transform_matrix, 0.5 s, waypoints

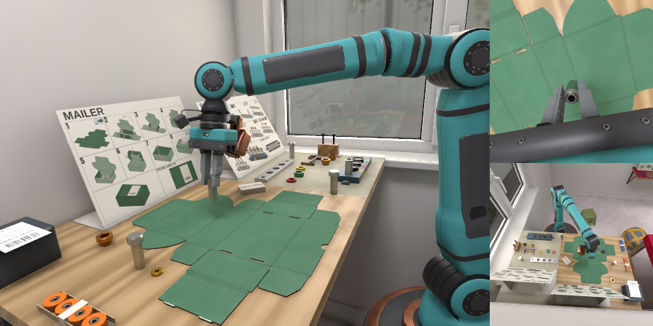R 618 334 108, 3 21 -98, 99 -16 0, 21. Camera 228 881 331, 46 -85 -27, -89 -46 -7
matrix: 0.153 0.988 0.031 0.618 0.965 -0.156 0.212 0.334 0.215 -0.002 -0.977 0.108; gripper: 0.021

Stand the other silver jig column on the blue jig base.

matrix: 0.119 0.993 0.022 0.532 0.970 -0.121 0.212 0.133 0.213 -0.003 -0.977 0.110; gripper: 0.000
